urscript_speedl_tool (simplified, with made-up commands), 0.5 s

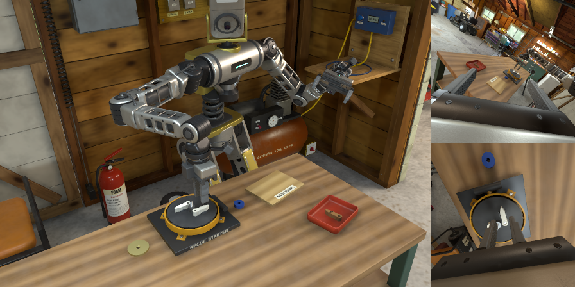R -63 641 857, 1 100 0, 52 0 -86, 27. L 389 509 1264, -45 7 -89, -85 -32 41, 110. Base. Camera 745, -2 49 87, 100 4 0

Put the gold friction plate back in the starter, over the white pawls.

right: speedl(in_tool([-0.060, -0.002, -0.022, -0.03, 0.16, 0.61]), a=5)
right: rq_move(80)
left: speedl(in_tool([0.000, 0.000, 0.000, 0.00, 0.00, 0.00]), a=5)
left: rq_move(0)
set_base([0.000, 0.000, 0.000])
